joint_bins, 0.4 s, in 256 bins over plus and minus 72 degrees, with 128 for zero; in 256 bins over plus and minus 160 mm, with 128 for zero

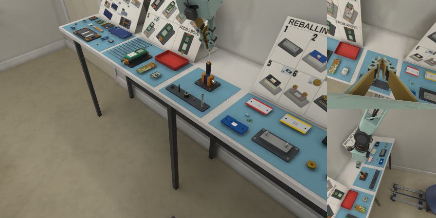R joints -10 52 90 -1 13 1, 1016 180 195, 41 7 -91, 18 -98 0, 5. Torso joints 280. Base. Camera 338 -377 640, 46 59 -66, 75 -66 -6

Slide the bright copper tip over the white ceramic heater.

128 129 128 128 127 128 0 128 128 128 128
